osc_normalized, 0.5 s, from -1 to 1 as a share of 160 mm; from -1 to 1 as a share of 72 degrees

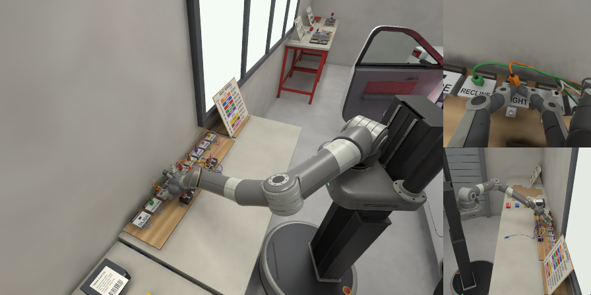R 854 -57 73, 72 -29 -64, -29 -95 11, 0, tips 0 -13 176, 30 123 158, 0 9 179, -30 123 158. Base. Camera 528 639 951, 4 -76 -65, -100 -4 -1

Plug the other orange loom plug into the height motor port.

[-0.044, 0.019, 0.061, 0.000, 0.000, 0.000, 0.84, 0.000, -0.068, 0.003, 0.000, 0.000, 0.000, 0.000, 0.078, 0.002, 0.000, 0.000, 0.000, 0.000, 0.000, 0.000]
